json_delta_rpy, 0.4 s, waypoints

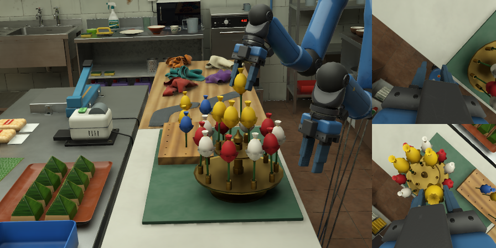R 476 147 333, 30 32 -90, 79 -62 4, 46. L 333 502 218, 21 12 -97, 50 -87 0, 38. Base. Camera 605 1625 738, 3 -94 -34, -100 -2 -4

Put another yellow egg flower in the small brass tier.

{"right": {"position": {"x": -38.0, "y": 73.5, "z": -1.8}, "rotation": {"roll": 0.2, "pitch": -0.1, "yaw": 7.4}, "grip": 0.45}, "left": {"position": {"x": 0.8, "y": -0.8, "z": -0.2}, "rotation": {"roll": 0.1, "pitch": 0.1, "yaw": -0.2}}, "base": {"forward": 0.0, "left": 0.1, "turn_left": 0.0}}
